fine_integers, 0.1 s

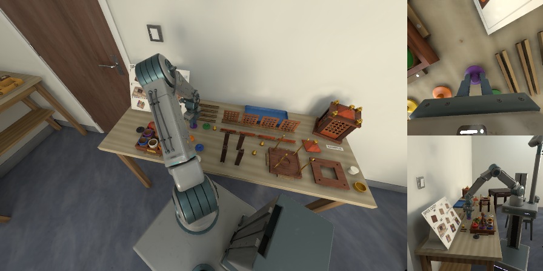R 402 -408 28, 0 0 -100, 0 -100 0, 22. Base. Head -55 52. Camera -33 89 742, 36 -50 -79, -82 -58 0
40155,-40792,2765,31382,-42,-55,2177,0,0,0,-9533,9071

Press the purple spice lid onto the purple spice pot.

40227,-40737,2612,31396,-39,-68,40,-1,0,0,-9527,9071
